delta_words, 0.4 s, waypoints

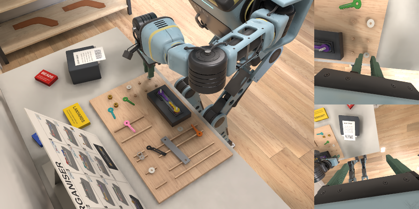R -234 521 1019, 0 100 0, -55 0 84, 110. L -53 810 814, 0 100 0, -46 0 89, 23. Base. Camera 860, -2 78 63, 100 3 0

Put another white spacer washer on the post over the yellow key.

R right 0 L down 18 ccw 6 B500500500
